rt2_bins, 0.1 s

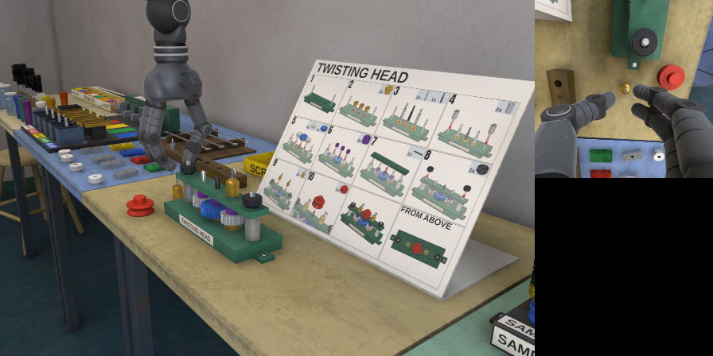R 598 205 82, 0 -2 -100, -99 -14 0, 23, tips 0 -23 176, 15 22 178, -15 22 178. Base. Camera 316 -657 334, 46 83 -31, 88 -48 0

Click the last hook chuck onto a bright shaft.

0 128 128 127 128 128 128 216 128 128 128 128 128 128 128 128 128 128 128 128
